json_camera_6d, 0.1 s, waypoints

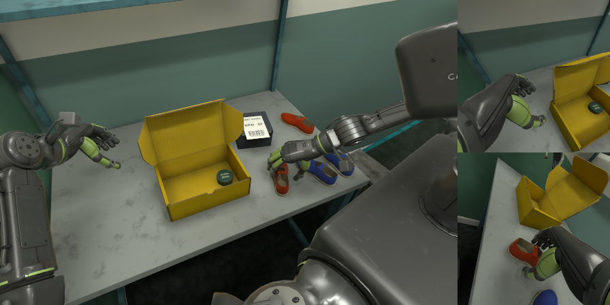R 170 67 811, -19 67 72, -98 -19 -7, 59, tips 16 11 124, 21 84 126, 4 85 125, -12 85 122, -28 87 109. L -275 0 642, 50 41 76, 33 72 -60, 60, tips 15 -9 124, 21 -84 125, 4 -85 125, -13 -85 121, -27 -86 109. Base. Camera 657, 1 -71 -71
{"right": {"position": [0.170, 0.067, 0.811], "rotation": [-0.092, 0.719, -0.689, -0.978, -0.194, -0.072], "gripper": 0.059, "thumb": [0.016, 0.011, 0.124], "index": [0.021, 0.084, 0.126], "middle": [0.004, 0.085, 0.125], "ring": [-0.012, 0.085, 0.122], "little": [-0.028, 0.087, 0.109]}, "left": {"position": [-0.275, 0.000, 0.642], "rotation": [0.802, -0.554, -0.225, 0.331, 0.724, -0.605], "gripper": 0.060, "thumb": [0.015, -0.009, 0.124], "index": [0.021, -0.084, 0.125], "middle": [0.004, -0.085, 0.125], "ring": [-0.013, -0.085, 0.121], "little": [-0.027, -0.086, 0.109]}, "base": [0.000, 0.000, 0.000]}

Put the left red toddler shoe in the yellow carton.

{"right": {"position": [0.170, 0.067, 0.811], "rotation": [-0.092, 0.720, -0.687, -0.978, -0.194, -0.072], "gripper": 0.060, "thumb": [0.015, 0.009, 0.124], "index": [0.021, 0.084, 0.126], "middle": [0.004, 0.084, 0.125], "ring": [-0.013, 0.085, 0.122], "little": [-0.028, 0.086, 0.109]}, "left": {"position": [-0.274, 0.000, 0.641], "rotation": [0.802, -0.554, -0.223, 0.333, 0.726, -0.602], "gripper": 0.059, "thumb": [0.015, -0.009, 0.124], "index": [0.021, -0.084, 0.125], "middle": [0.004, -0.084, 0.125], "ring": [-0.013, -0.084, 0.121], "little": [-0.027, -0.086, 0.109]}, "base": [0.000, 0.000, 0.000]}
